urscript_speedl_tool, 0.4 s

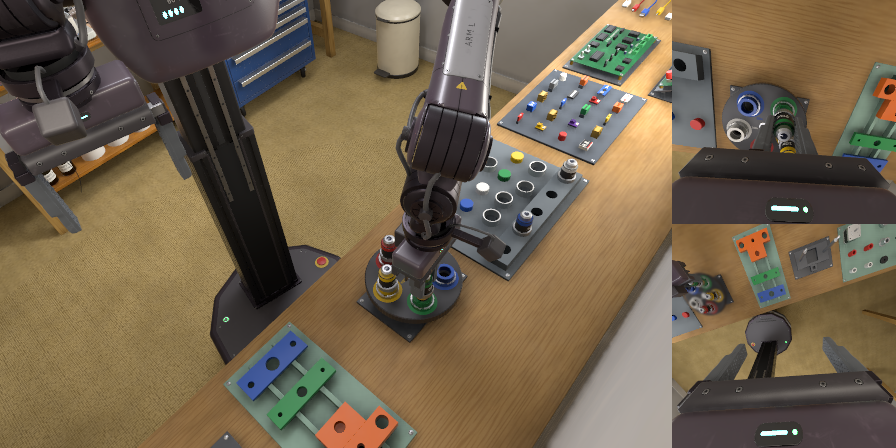R -250 323 336, 0 100 0, -83 0 -55, 110. L 74 625 398, 0 100 0, -62 0 -79, 27. Base. Camera 1581, -8 76 64, 99 10 0

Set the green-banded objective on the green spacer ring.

speedl(in_tool([0.000, 0.000, 0.000, 0.00, 0.00, 0.00]), a=5) # right
rq_move(0) # right
speedl(in_tool([0.001, -0.001, 0.026, 0.00, 0.00, 0.00]), a=5) # left
rq_move(255) # left
set_base([0.000, 0.000, 0.000])
